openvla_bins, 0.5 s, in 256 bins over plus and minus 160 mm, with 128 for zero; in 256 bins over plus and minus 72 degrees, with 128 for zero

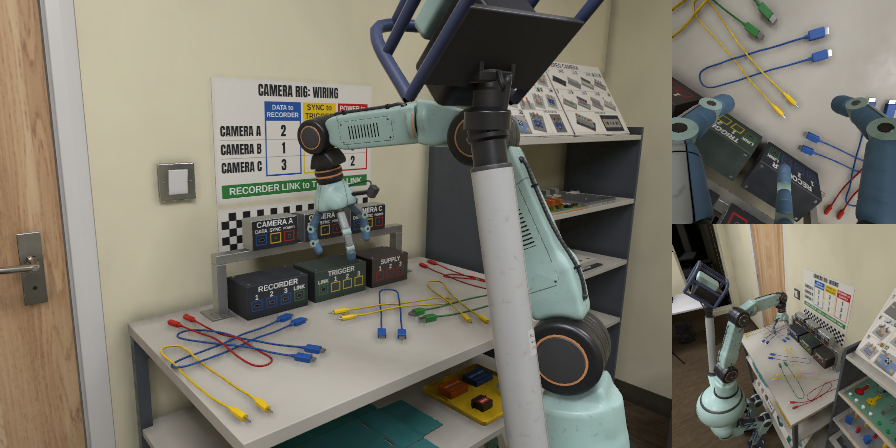R 19 48 1129, 21 94 26, -74 33 -59, 112, tips 0 -65 146, 54 32 147, -54 32 147. Base. Camera 1296, 0 -98 -20

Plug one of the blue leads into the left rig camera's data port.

37 197 106 154 119 107 133 128 138 128 116 120 124 140 120 124 128 128 128
